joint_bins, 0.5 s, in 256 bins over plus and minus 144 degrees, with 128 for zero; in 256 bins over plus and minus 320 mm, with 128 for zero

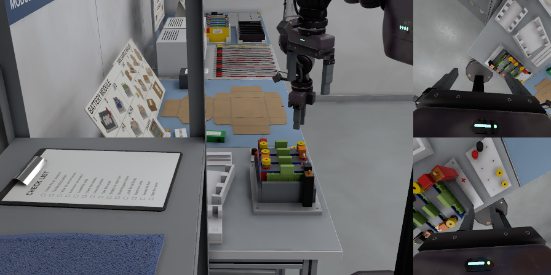R joints 56 85 -93 131 -62 -26 9, 261 -306 163, 0 0 -100, -86 -51 0, 35. L joints 121 5 -112 78 -79 34 161, 511 -6 439, 0 0 -100, 0 -100 0, 110. Torso joints 915. Base. Camera 1296 849 829, -46 -78 -42, -86 51 -2

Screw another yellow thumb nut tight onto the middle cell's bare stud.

121 136 125 125 142 129 65 81 128 128 128 128 128 128 128 255 128 128 128 128
